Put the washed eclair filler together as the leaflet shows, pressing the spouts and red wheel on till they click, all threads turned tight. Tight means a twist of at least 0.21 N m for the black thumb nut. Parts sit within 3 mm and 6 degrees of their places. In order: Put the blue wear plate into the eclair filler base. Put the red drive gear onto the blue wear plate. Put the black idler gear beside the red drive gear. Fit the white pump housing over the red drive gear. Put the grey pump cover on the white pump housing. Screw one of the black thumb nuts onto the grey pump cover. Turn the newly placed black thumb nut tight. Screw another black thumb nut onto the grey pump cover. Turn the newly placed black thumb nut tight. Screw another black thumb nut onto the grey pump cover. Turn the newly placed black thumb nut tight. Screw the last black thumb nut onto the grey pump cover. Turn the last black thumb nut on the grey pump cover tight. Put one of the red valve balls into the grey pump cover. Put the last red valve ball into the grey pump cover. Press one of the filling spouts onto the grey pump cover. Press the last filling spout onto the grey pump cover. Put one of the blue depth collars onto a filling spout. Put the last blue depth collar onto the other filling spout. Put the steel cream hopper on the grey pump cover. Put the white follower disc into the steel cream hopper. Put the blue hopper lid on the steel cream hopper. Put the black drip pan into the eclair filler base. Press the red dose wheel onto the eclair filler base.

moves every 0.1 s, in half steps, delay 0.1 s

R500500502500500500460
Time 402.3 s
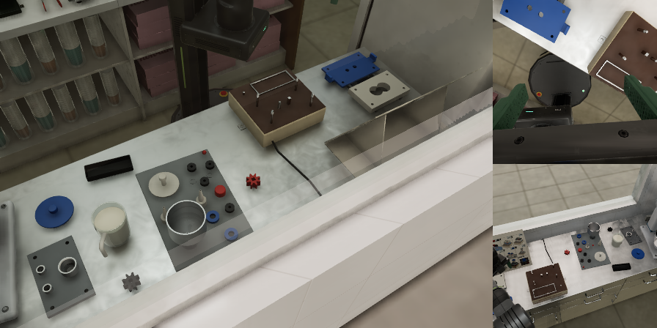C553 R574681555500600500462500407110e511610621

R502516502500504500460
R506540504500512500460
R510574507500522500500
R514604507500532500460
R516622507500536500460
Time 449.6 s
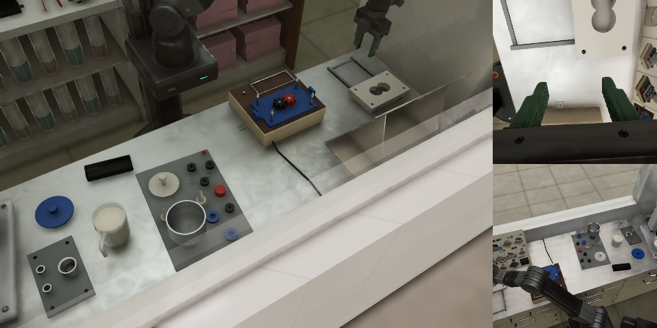C553 R604725545499600500555500416061e518640569

B500507500
hold
hold
hold
hold
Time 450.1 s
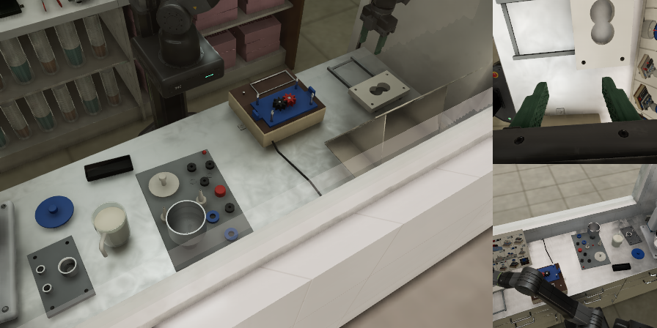C553 R607725547500600500555500416061e522640571

hold
hold
R512522503
R530548506
R547582510
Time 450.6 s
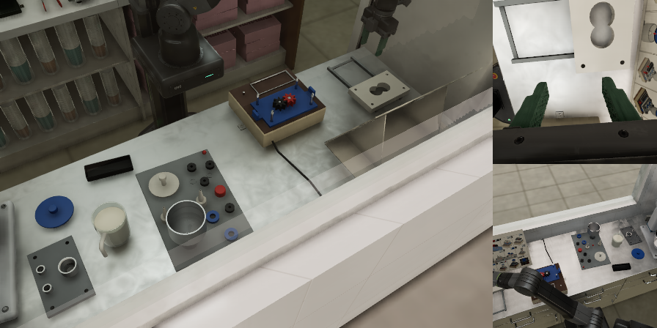C553 R610728548500600500555500416061e523642571

R555598510500498498500
R543594509
R526572506
R510538503
hold
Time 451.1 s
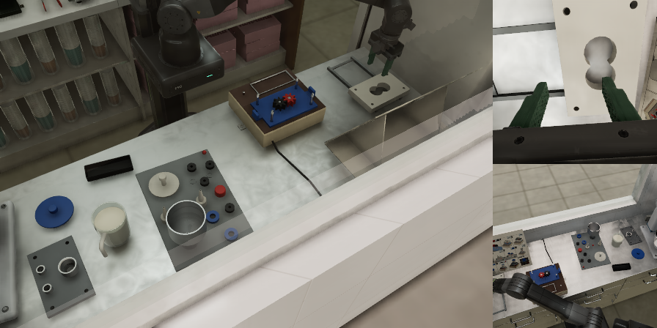C553 R621751550500600500555500417061e536659572

hold
R496498500
hold
hold
R498516500
R496536500
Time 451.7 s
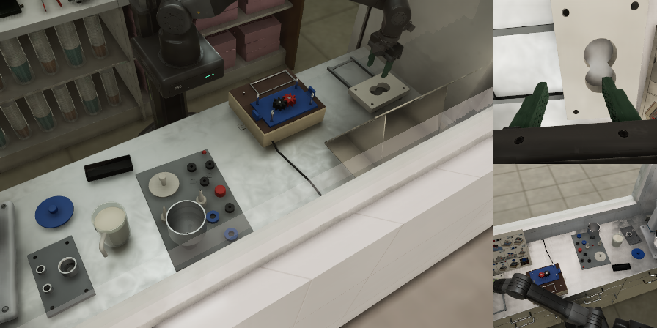C553 R621751550500600500555500417061e537660572

R496554500
R496558500
R498546500500500500500
R498530500
R498514500
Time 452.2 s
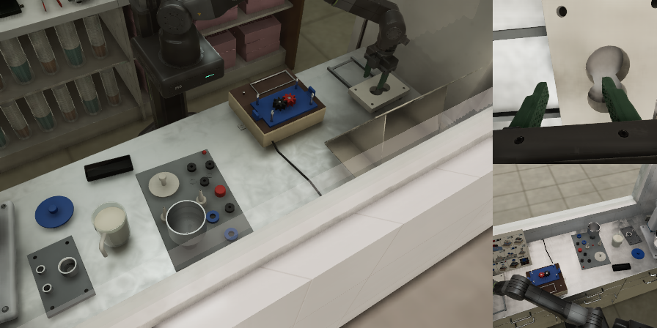C553 R621765550500600500555500417061e540665571

hold
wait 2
R498498502500500500460
R498498502500500500460
R498498502500500500460
R496496500500500500460
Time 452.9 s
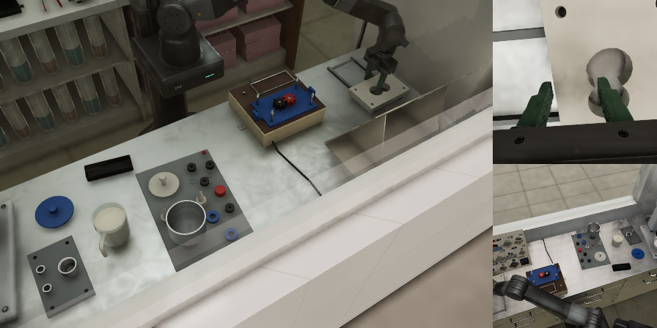C553 R621767550500600500555500417050e541667571

R496496500500500500490
R498498500500500500490
R498486500500500500490
R498466500
R492438497
R484414495498500498500
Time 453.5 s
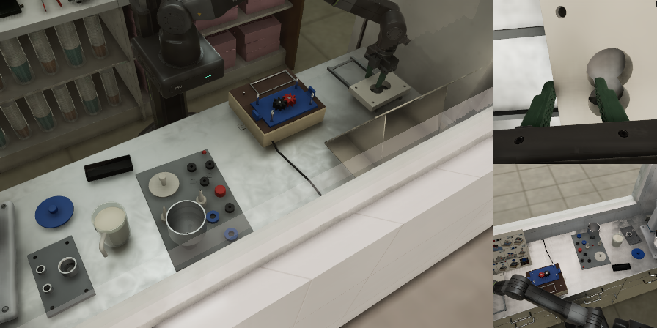C553 R621763550499600501555501417044e540665571

R467404490
R447410482
R430422475
R418434470500502500500
R408446467
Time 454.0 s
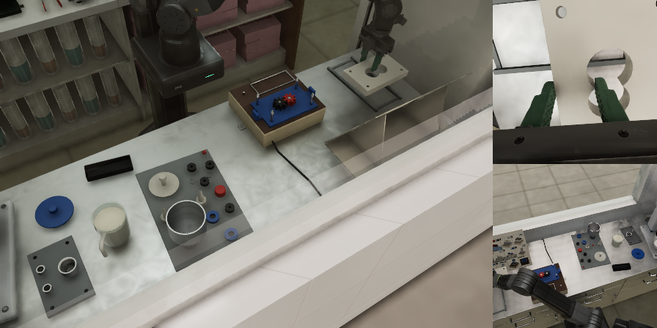C553 R608741545500600500555500417044e528647570

R404456467
R400464465
R400470463498502500500
R398476462
R398482464
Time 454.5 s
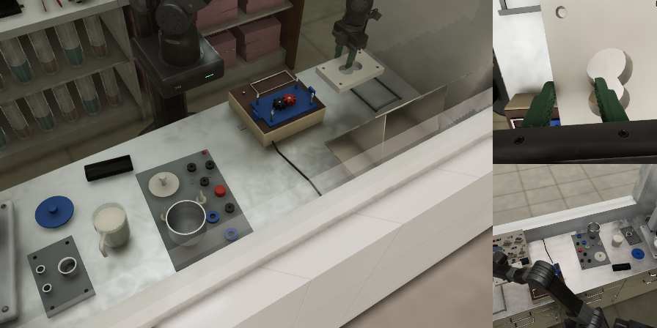C553 R582731535500600500554500416044e509629566

R396488464
R396490462498502500500
R398494462
R398498462
R398504464
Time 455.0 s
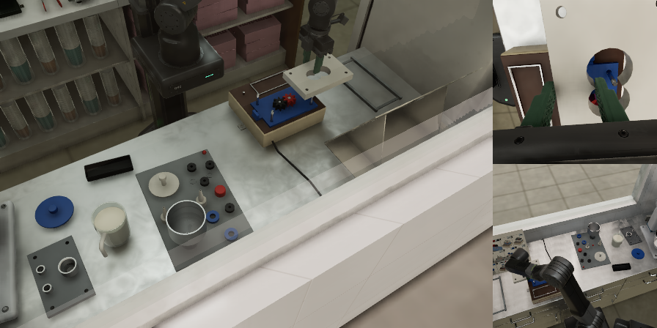C553 R555730525500600500553500415044e490619564

R400508465500502500500
R414514470
R437518477
R461516487
R482506495
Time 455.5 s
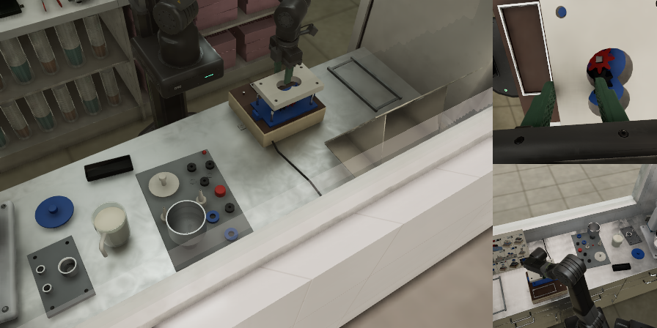C553 R534734517500600501552501415044e479615561

hold
hold
R500498500
R500502500
R500506500498502500500
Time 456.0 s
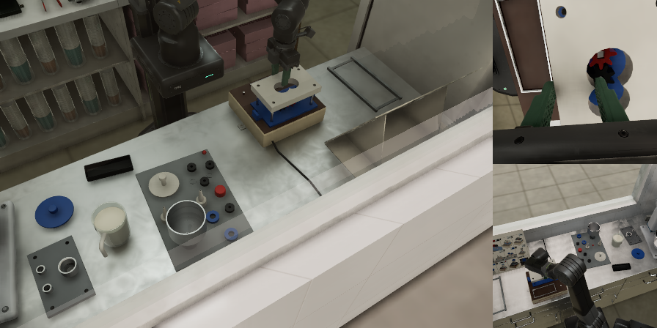C553 R532735516500600501553501415044e479615561

R500508500
R498508502
R498508502
R498506500
R498506500
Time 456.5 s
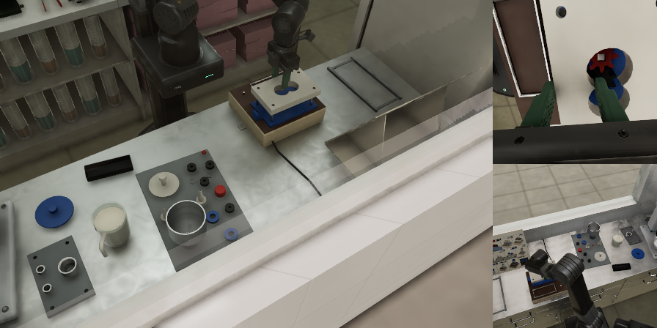C553 R533738516500600500552500414044e481616560

R498508500
R498508500
R498506500
R498504502
R500500502
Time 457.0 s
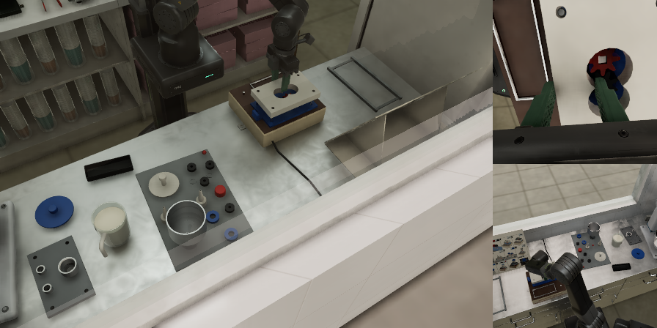C553 R532741516500600500552500415044e483617559

R498498502
hold
R496498500
hold
R498498498
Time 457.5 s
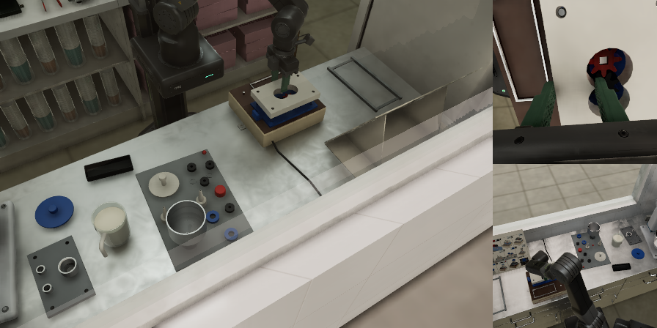C553 R532742516500600500552500414044e483617559

hold
R500498500
hold
R500502500
R500506500
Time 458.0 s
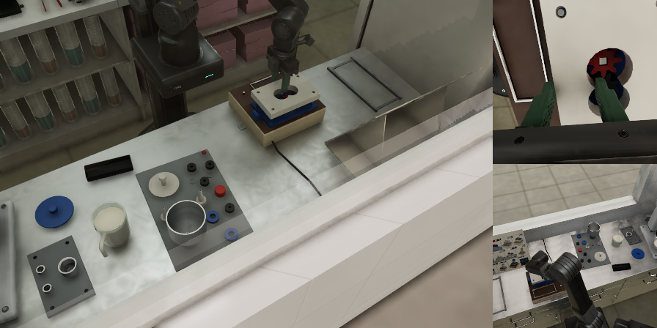C553 R533742516499600500552500415044e484617559

R498508500
R498506500
R498508500
R498508500
R498508500
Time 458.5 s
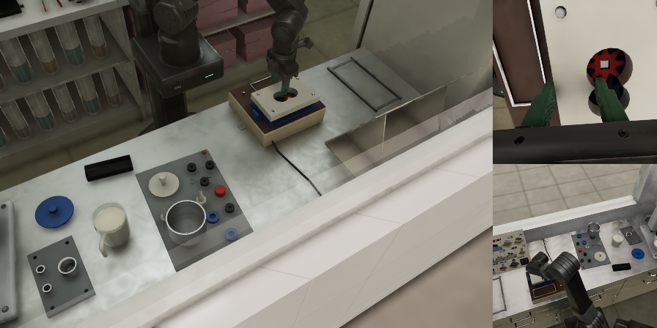C553 R533745516500600500552500415044e486618558

R498508500
R498508500
R498508500
R498508500
R498506500
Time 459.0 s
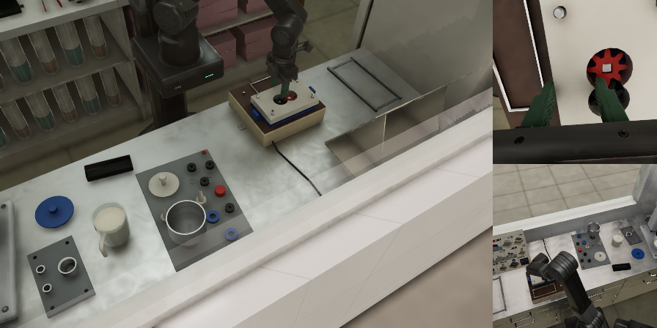C553 R533748516500600500552500415044e488619557

R498506500
R498496500
hold
hold
hold
